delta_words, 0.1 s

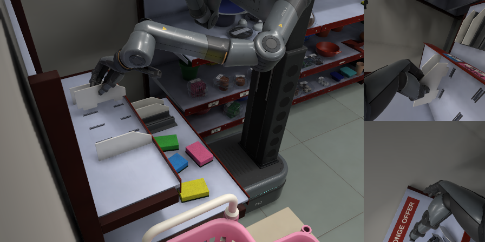R -183 344 1162, -33 -15 -93, -93 20 29, 96, tips 17 -13 122, 29 106 124, 6 107 125, -18 107 121. L -245 602 852, -57 79 -24, 37 -2 -93, 0, tips 16 -40 123, 24 -53 124, 6 -52 123, -13 -50 121. Camera 898, 0 65 76, 100 0 0

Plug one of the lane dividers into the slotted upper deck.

R left 1 L down 4 tipaway 0t507463478i498523487m500509495r500505498
